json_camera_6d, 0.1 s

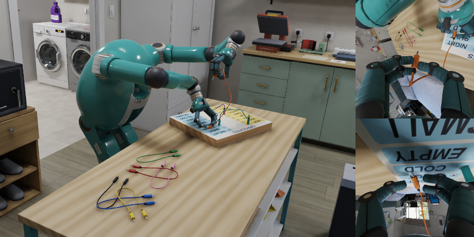R 151 40 1734, 37 91 -19, 77 -18 61, 29, tips 0 -24 129, 12 22 131, -12 22 130. L 178 -196 1648, -47 82 -33, 54 56 63, 3, tips 0 13 130, 12 -9 131, -12 -4 129. Base. Camera 705, 6 -93 -35
{"right": {"position": [0.151, 0.040, 1.734], "rotation": [-0.525, 0.371, 0.765, 0.769, -0.179, 0.614], "gripper": 0.029, "thumb": [0.000, -0.024, 0.129], "index": [0.012, 0.022, 0.131], "middle": [-0.012, 0.022, 0.130]}, "left": {"position": [0.178, -0.196, 1.648], "rotation": [-0.698, -0.111, 0.708, 0.545, 0.559, 0.625], "gripper": 0.003, "thumb": [0.000, 0.013, 0.130], "index": [0.012, -0.009, 0.131], "middle": [-0.012, -0.004, 0.129]}, "base": [0.000, 0.000, 0.000]}

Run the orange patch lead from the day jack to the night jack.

{"right": {"position": [0.151, 0.040, 1.734], "rotation": [-0.528, 0.366, 0.766, 0.768, -0.178, 0.615], "gripper": 0.029, "thumb": [0.000, -0.024, 0.129], "index": [0.012, 0.023, 0.131], "middle": [-0.012, 0.023, 0.130]}, "left": {"position": [0.178, -0.197, 1.647], "rotation": [-0.698, -0.111, 0.708, 0.545, 0.559, 0.625], "gripper": 0.000, "thumb": [0.000, 0.010, 0.128], "index": [0.012, -0.001, 0.126], "middle": [-0.012, -0.004, 0.129]}, "base": [0.000, 0.000, 0.000]}
